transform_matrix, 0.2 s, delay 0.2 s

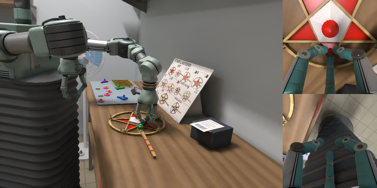R 267 -62 148, 0 0 -100, -89 -46 0, 31, tips 0 -24 147, 20 12 146, -21 12 146. L 569 51 32, 0 0 -100, 1 100 0, 12, tips 0 16 146, 12 -6 146, -11 -6 145. Base. Camera 698 -838 418, -17 94 -28, 98 19 6
right matrix: 0.463 -0.887 0.000 0.267 -0.887 -0.463 -0.002 -0.062 0.002 0.001 -1.000 0.148; gripper: 0.031; thumb: 0.000 -0.024 0.147; index: 0.020 0.012 0.146; middle: -0.021 0.012 0.146
left matrix: -1.000 0.011 -0.001 0.569 0.011 1.000 0.003 0.051 0.001 0.003 -1.000 0.032; gripper: 0.012; thumb: 0.000 0.016 0.146; index: 0.012 -0.006 0.146; middle: -0.011 -0.006 0.145
base: 0.000 0.000 0.000

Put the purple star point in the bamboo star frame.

right matrix: 0.463 -0.886 0.000 0.267 -0.886 -0.463 -0.001 -0.062 0.001 0.000 -1.000 0.149; middle: -0.020 0.012 0.146
left matrix: -0.999 0.052 -0.001 0.554 0.052 0.999 0.002 0.075 0.001 0.002 -1.000 0.074; gripper: 0.023; thumb: 0.000 0.020 0.146; index: 0.017 -0.010 0.146; middle: -0.016 -0.009 0.145
